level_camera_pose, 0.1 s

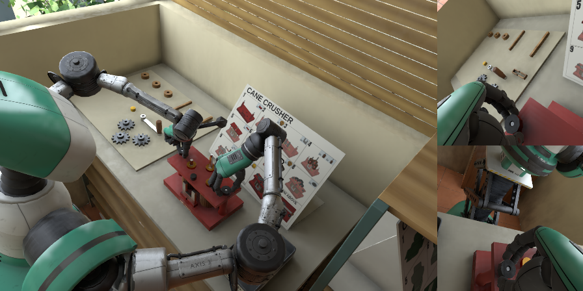R 88 708 569, -1 100 -1, -97 -1 -26, 25, tips 15 27 124, 23 66 125, 7 67 125, -10 40 66, -21 39 59. L -52 708 722, 0 100 0, 34 0 -94, 24, tips 16 -25 125, 24 -63 126, 6 -64 126, -10 -41 65, -22 -39 59. Base. Camera 846, 6 68 73, 100 -9 0
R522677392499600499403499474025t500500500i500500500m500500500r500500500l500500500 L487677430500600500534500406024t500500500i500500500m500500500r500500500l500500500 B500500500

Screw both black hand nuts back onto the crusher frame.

R522677392499600499401499516008t501512497i499495499m499494498r500500497l501500497 L487677430500600499493499400007t500485496i499506498m500505497r500500497l501500498
